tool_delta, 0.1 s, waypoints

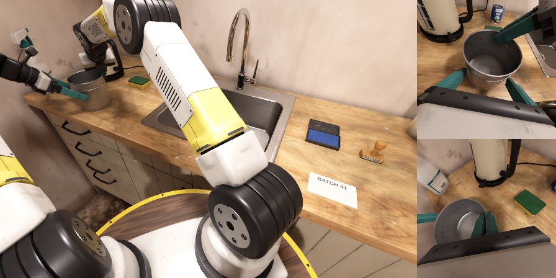R -459 381 815, -36 78 52, 82 0 58, 7. L -542 417 736, 46 71 54, 75 1 -66, 108. Camera 1408, 0 68 74, 100 0 0

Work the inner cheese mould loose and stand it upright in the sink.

R499497500500500500493 L502502502500500499498
